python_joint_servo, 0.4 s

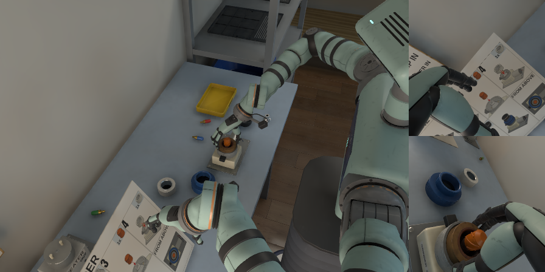R joints 55 63 -71 120 58 -59 64, 433 -145 84, 0 0 -100, 83 56 0, 57, tips 13 4 105, 20 74 106, 5 73 106. L joints -7 111 22 132 102 -70 74, 382 326 308, 0 0 -100, -100 0 0, 81, tips 13 10 103, 18 -89 104, 3 -90 105. Torso joints 315. Base. Camera 168 637 990, 28 -63 -73, -93 -37 -4
right.servo_j([0.965, 1.092, -1.241, 2.090, 1.004, -1.021, 1.111])
right.gripper.move(0.057)
right.move_thumb(0.013, 0.004, 0.105)
right.move_index(0.020, 0.074, 0.106)
right.move_middle(0.005, 0.073, 0.106)
left.servo_j([-0.121, 1.930, 0.376, 2.309, 1.780, -1.219, 1.288])
left.gripper.move(0.081)
left.move_thumb(0.013, 0.010, 0.103)
left.move_index(0.018, -0.089, 0.104)
left.move_middle(0.003, -0.090, 0.105)
torso.move(0.315)
base.move(0.000, 0.000, 0.000)

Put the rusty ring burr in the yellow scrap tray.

right.servo_j([0.968, 1.090, -1.243, 2.086, 1.009, -1.015, 1.099])
right.gripper.move(0.038)
right.move_thumb(0.014, 0.027, 0.103)
right.move_index(0.019, 0.063, 0.106)
right.move_middle(0.005, 0.062, 0.103)
left.servo_j([-0.121, 1.928, 0.376, 2.309, 1.780, -1.221, 1.288])
